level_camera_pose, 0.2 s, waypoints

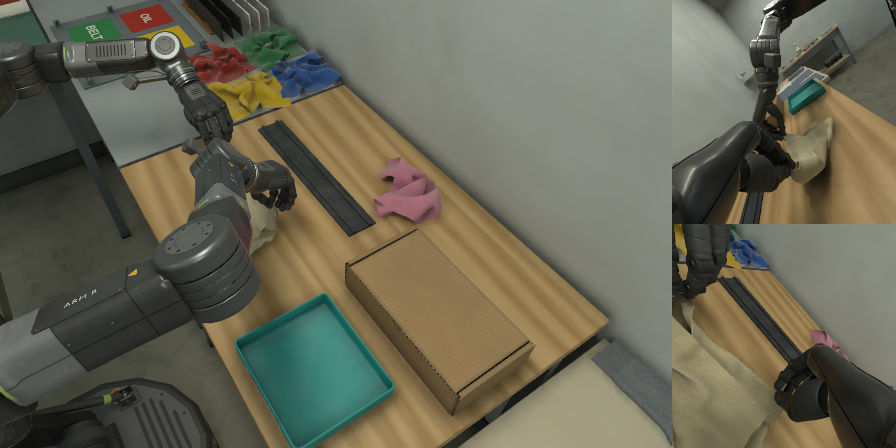R -134 770 724, 3 100 3, 63 -4 78, 0, tips 15 44 123, 22 57 125, 4 56 125, -13 52 122, -28 53 110. L -265 731 847, 23 92 -31, -55 39 74, 0, tips 13 -48 123, 22 -51 126, 5 -53 127, -13 -47 122, -27 -49 109. Base. Camera 841, 0 76 65, 100 0 0
R467692431503600503563496578000t500500500i500500500m500500500r500500500l500500500 L434683462523592469445539574000t500500500i500500500m500500500r500500500l500500500 B500500500

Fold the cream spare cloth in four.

R467691430502600503563496577000t503526486i498485494m501491496 L434682462523593470443538573000t506474485i497521490m500512493
